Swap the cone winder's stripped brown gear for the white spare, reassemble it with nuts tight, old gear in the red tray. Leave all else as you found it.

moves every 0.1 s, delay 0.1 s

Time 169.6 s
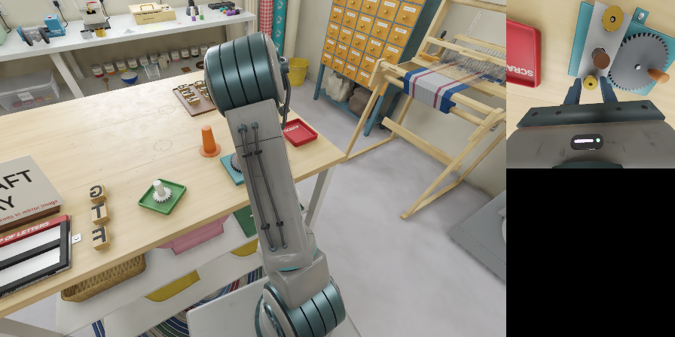C547 R505632406500600500429500429035e494539329 E477547

R500501502500513500465
R500502502500481500500
R500502501500456500500
R499502501500443500500
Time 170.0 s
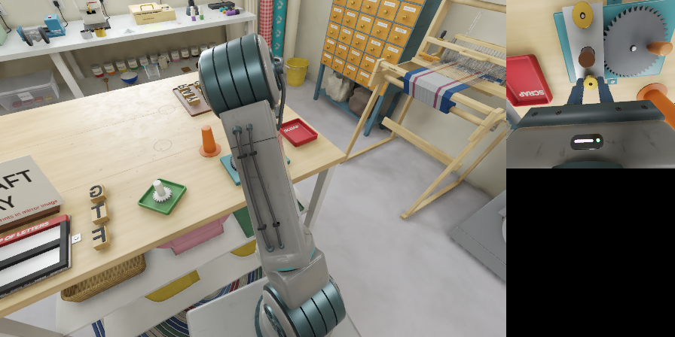C547 R505631406500600500415499447026e494539329 E477547

R499502501500440500500
R499502501500440500500
R500502501500440500500
R500502501500441500500
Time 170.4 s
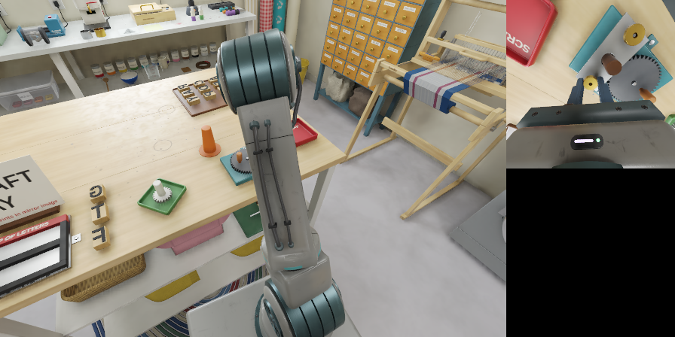C547 R505631406500600500481500402026e500538329 E477547

R500502501500441500500
R500502501500441500500
R499502501500441500500
R499502501500441500500
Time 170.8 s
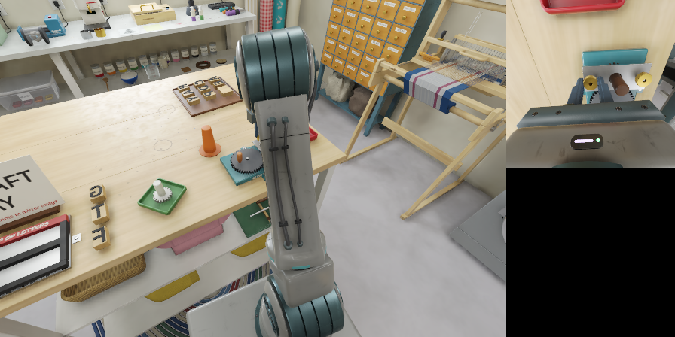C547 R505631406500600500560500420026e505537329 E477547

R499501501500440500500
R499501502500440500500
R499500502499441500500
R499500502499441500500
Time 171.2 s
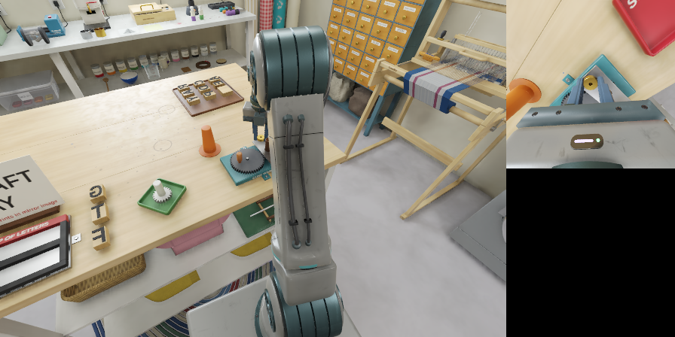C547 R505631406500600500600500491026e510536330 E477547

R499500502500441500500
R499499502500441500500
R499499502500441500500
R499499501500440501500
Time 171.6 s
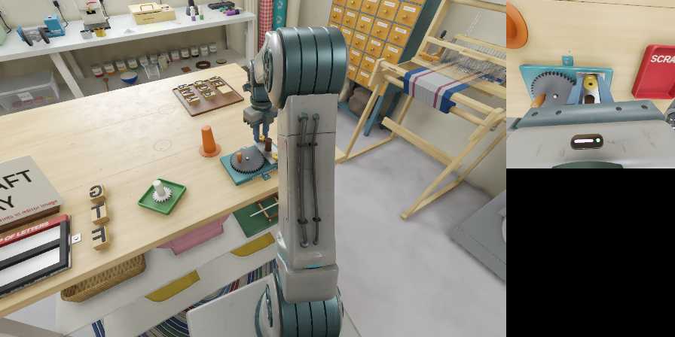C547 R505631406500600500574500568026e515536330 E477547

R499499501500440501500
R499499501500441500500
R499499501499441500500
R499499501499441500500
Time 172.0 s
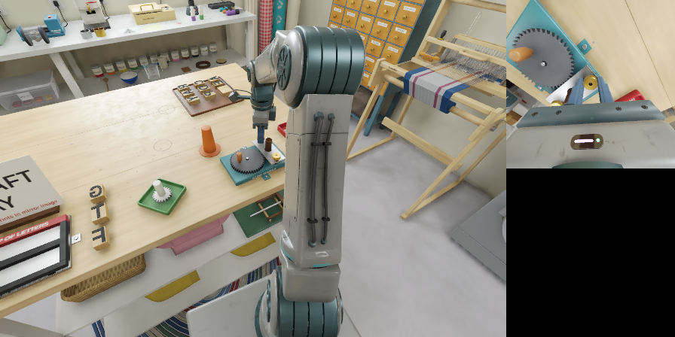C547 R505631406500600500499500600026e520537331 E477547

R499500501499441500500
R499502501500441501500
R499502501500444501500
R499501501500464500500
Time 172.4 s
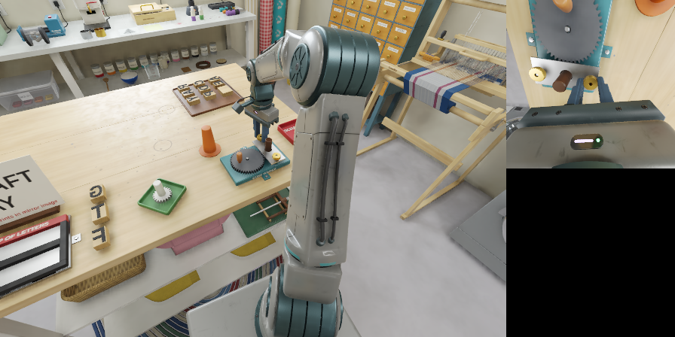C547 R505630406500600500425500566026e525537332 E477547

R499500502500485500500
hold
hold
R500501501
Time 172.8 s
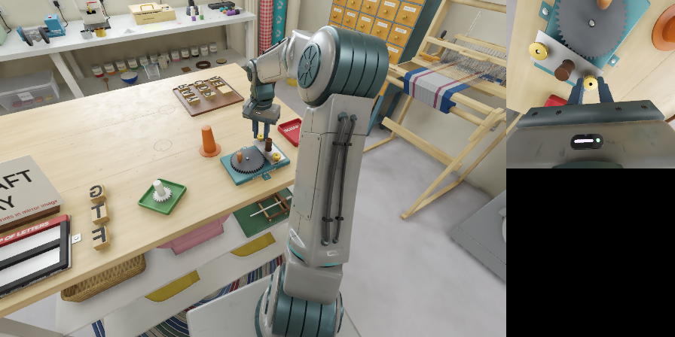C547 R505630406500600500408500539026e527538332 E477547

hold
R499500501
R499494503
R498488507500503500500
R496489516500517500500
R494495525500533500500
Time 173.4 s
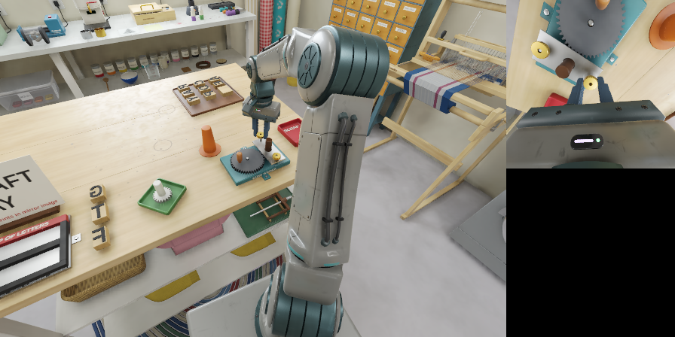C547 R505627407500600500408500540026e527538332 E477547

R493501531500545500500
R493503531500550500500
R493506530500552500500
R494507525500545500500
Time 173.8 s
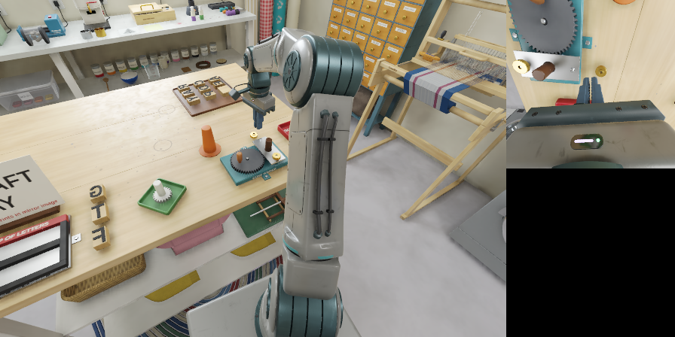C547 R503626416500600500437500577003e522543339 E477547

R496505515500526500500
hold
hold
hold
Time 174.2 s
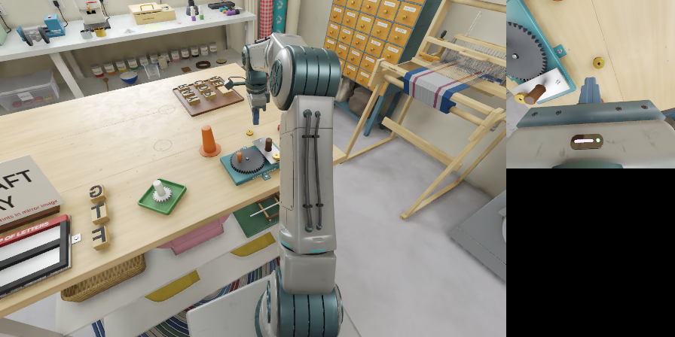C547 R501627424500600500482500598000e518547344 E477547

R499502502500506500540
R499501502500513499500
R498501502500519499500
R497501501500524499500
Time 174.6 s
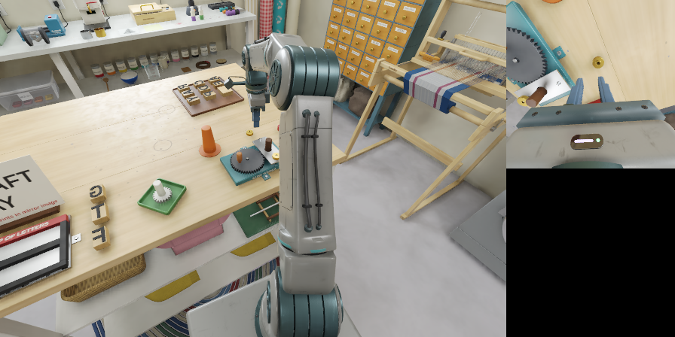C547 R501627424500600500491500600040e518547344 E477547

R498501502500530498500
R497501502499533498500
R497502502499535498500
R497502502499536498500
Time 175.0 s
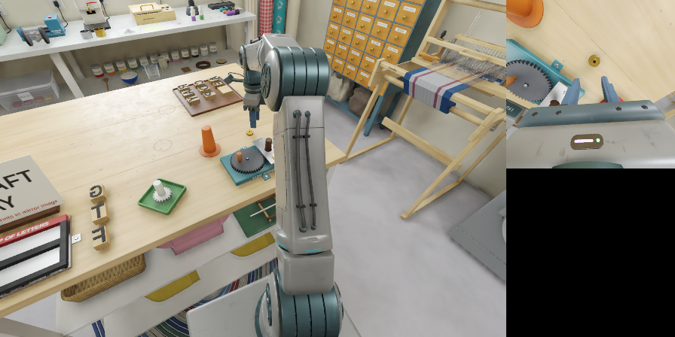C547 R500627424502600499530500595040e514547344 E477547

R496501502499536498500
R496501503499536499500
R496502503499536499500
R496501503499536499500
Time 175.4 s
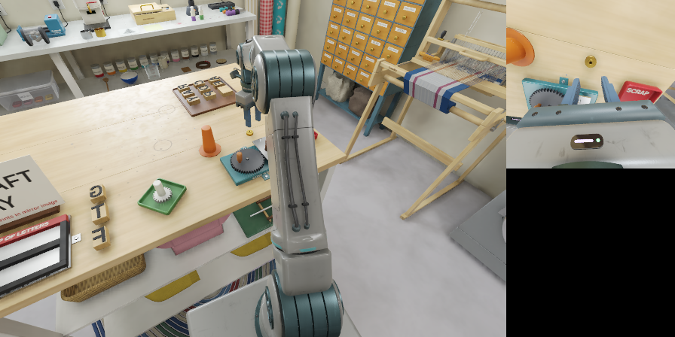C547 R498627424503600496573500569040e510549345 E477547

R495501503498535499500
R495501503498535499500
R495502504497536499500
R495502504497536500500
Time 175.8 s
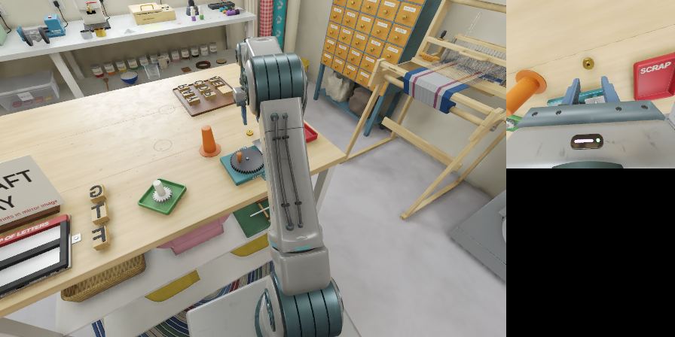C547 R497627425502600493597500525040e506551347 E477547

R496503504496536500500
R497503504495535501500
R496503504494535502500
R496503504493535503500
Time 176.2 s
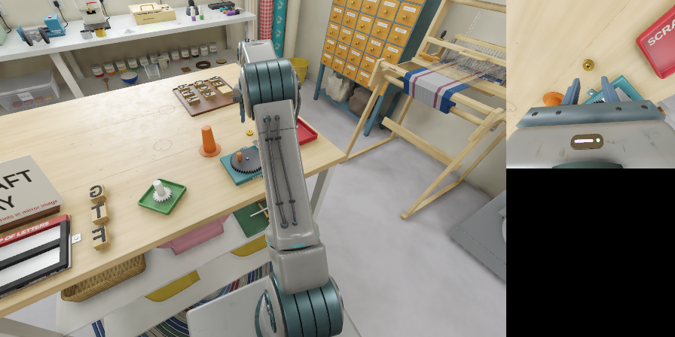C547 R495627426497599487597500475040e504555350 E477547

R497504504491534505500
R497505504489533508500
R498506504488530512500
R498507504487528515500
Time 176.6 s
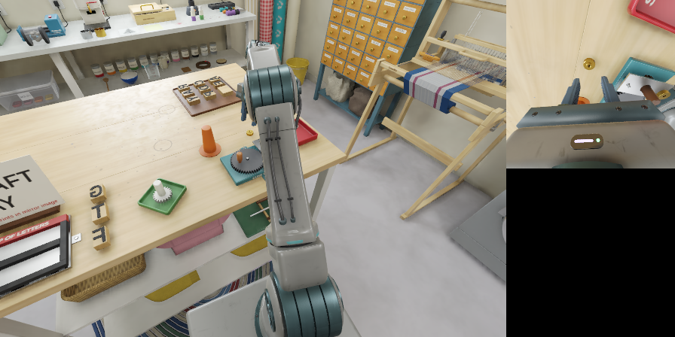C547 R494629427482596480574500432040e507560354 E477547

R498508503488527518500
R498509503489526520500
R499510503491523520500
R500512503493519519500
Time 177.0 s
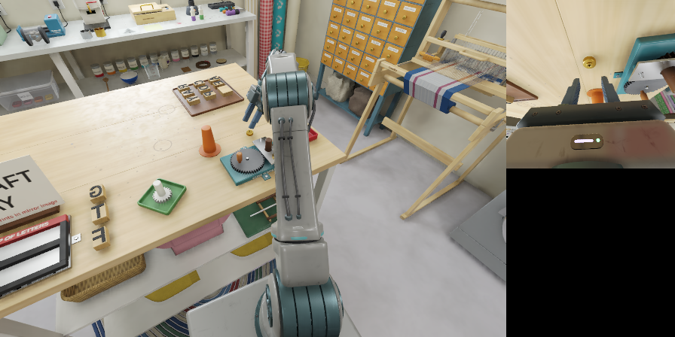C547 R493631427451584477543500409040e516563358 E477547

R500514503494512516500
R500513502496505513500
R500512502498501509500
R500509501499500506500
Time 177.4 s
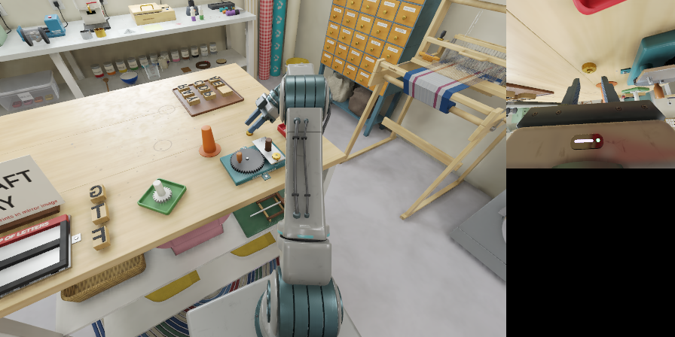C547 R493636428430569482525499403040e524566360 E477547

hold
R500503502
hold
hold
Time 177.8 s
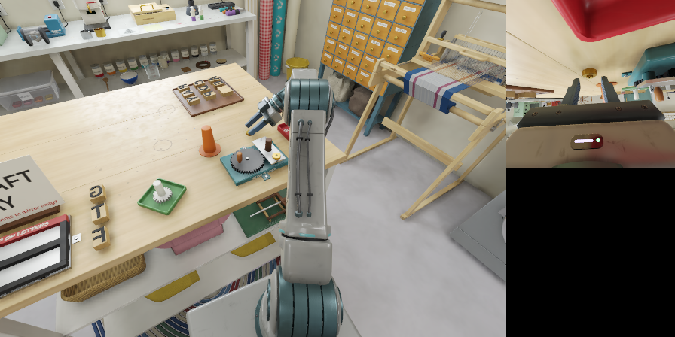C547 R493637428426565481525500403040e526568361 E477547

R499505502
R499507502
R500509502
R500508502500500500460
